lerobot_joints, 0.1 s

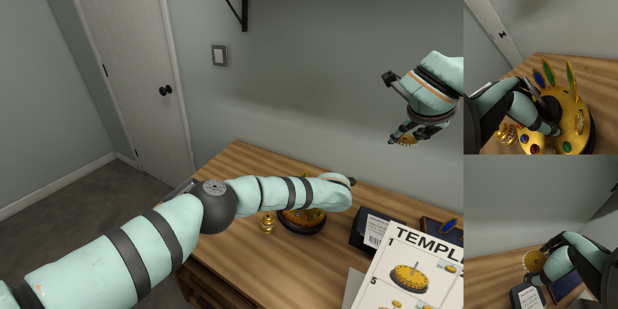R joints 117 61 -102 88 -135 99 -82, 617 -263 340, 35 13 -93, 34 -94 0, 30, tips 13 9 105, 13 67 106, 5 36 56. L joints 89 0 -84 44 72 -93 158, 614 -82 94, 29 -23 -93, -63 -77 0, 48, tips 13 2 105, 13 -81 105, 5 -37 62. Torso joints 273. Base. Head 15 31. Camera 131 21 597, 78 22 -59, 26 -97 -3
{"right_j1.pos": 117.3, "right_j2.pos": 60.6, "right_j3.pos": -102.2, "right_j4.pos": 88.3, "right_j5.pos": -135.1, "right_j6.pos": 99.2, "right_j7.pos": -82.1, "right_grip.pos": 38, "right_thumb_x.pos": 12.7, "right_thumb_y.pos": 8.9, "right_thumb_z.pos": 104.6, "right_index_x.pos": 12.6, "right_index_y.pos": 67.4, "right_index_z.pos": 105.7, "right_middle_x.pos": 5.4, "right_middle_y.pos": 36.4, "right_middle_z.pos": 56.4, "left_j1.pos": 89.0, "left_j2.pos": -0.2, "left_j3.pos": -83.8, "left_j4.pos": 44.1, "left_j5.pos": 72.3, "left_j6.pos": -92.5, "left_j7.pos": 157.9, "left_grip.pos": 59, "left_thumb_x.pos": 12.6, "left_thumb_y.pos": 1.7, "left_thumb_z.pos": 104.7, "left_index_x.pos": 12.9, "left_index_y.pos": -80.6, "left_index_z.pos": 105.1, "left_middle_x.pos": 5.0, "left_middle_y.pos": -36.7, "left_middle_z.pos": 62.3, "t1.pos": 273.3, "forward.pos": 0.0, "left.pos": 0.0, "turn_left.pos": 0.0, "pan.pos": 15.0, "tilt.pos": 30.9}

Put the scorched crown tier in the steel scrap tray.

{"right_j1.pos": 117.4, "right_j2.pos": 60.6, "right_j3.pos": -102.2, "right_j4.pos": 88.3, "right_j5.pos": -135.1, "right_j6.pos": 99.3, "right_j7.pos": -82.1, "right_grip.pos": 19, "right_thumb_x.pos": 12.9, "right_thumb_y.pos": 13.7, "right_thumb_z.pos": 104.5, "right_index_x.pos": 12.9, "right_index_y.pos": 62.3, "right_index_z.pos": 105.4, "right_middle_x.pos": 5.3, "right_middle_y.pos": 36.5, "right_middle_z.pos": 56.3, "left_j1.pos": 88.3, "left_j2.pos": -0.6, "left_j3.pos": -84.6, "left_j4.pos": 43.3, "left_j5.pos": 71.6, "left_j6.pos": -91.0, "left_j7.pos": 157.9, "left_grip.pos": 59, "left_thumb_x.pos": 12.6, "left_thumb_y.pos": 1.7, "left_thumb_z.pos": 104.7, "left_index_x.pos": 12.9, "left_index_y.pos": -80.3, "left_index_z.pos": 105.4, "left_middle_x.pos": 5.1, "left_middle_y.pos": -36.9, "left_middle_z.pos": 63.0, "t1.pos": 273.6, "forward.pos": -0.1, "left.pos": 0.1, "turn_left.pos": 0.0, "pan.pos": 15.0, "tilt.pos": 30.9}
